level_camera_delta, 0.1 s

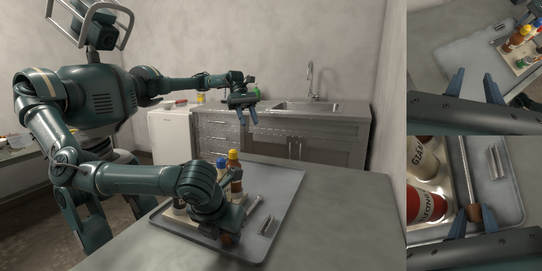R 36 366 452, 27 87 42, 84 0 -54, 29. L 161 199 855, 17 74 -65, -97 0 -25, 38. Base. Camera 390, -2 27 96, 100 6 0

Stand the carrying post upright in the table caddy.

R500500500500500500471 B500500500
